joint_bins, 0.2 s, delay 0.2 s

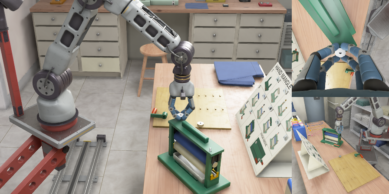R joints 66 25 104 0 51 165, 496 -488 199, 0 0 -100, -62 78 0, 2, tips 19 -9 146, 18 8 145, -18 9 146, -18 -8 146. Torso joints 404. Base. Camera -551 -1165 947, 68 55 -47, 63 -78 -1

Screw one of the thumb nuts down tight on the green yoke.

128 128 128 128 128 128 35 128 123 129 128 133 128 128 133 129 128 123 128 128 128 128 128
